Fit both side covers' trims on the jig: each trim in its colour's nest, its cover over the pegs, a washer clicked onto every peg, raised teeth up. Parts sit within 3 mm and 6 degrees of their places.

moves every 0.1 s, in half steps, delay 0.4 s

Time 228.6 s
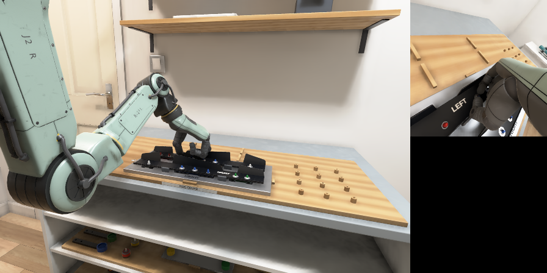C515 R489571428495600508598503518002t523540629i525570630m508553584r487549575e439544336

R500498500499500498500
R502494499495500498500
R502492499489500501500
hold
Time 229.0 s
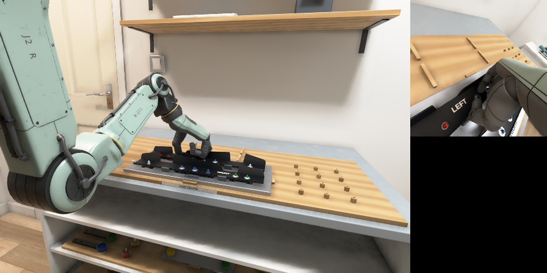C515 R489571428496600508598503518008t523536629i525573630m508553584r487549575e439544336

R500498500t499502500i499501500m500500502r500500501
Rt499502499i499502500m500500503r500499503
Rm500500504r500499504
Rt500502499i500499500m500500504r500499504
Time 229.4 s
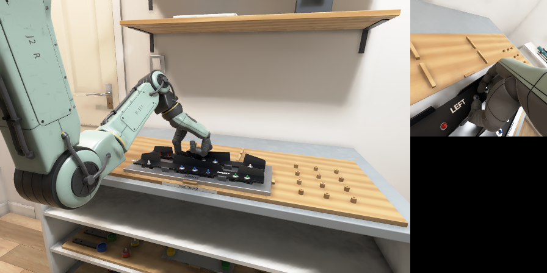C515 R489570427495600503598504518010t523534629i525573630m508553584r487549575e440543339

R498500501t500505500i500496501r500500502
R496498500
Ri500495500
R499500498t500502500
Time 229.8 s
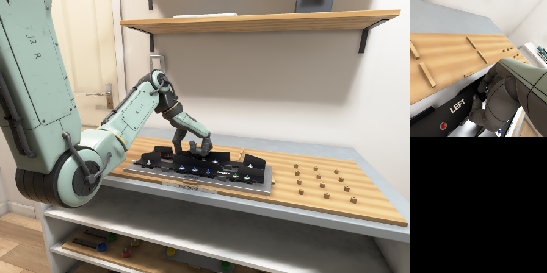C515 R489570427495600503598504518008t522537629i524575630m508553589r487548579e440543339

R500502500t500502500
R500504500t500503500
R500510500t500500499i500498499m500500499
R500514500t500503498i501495498m500500497r500500498
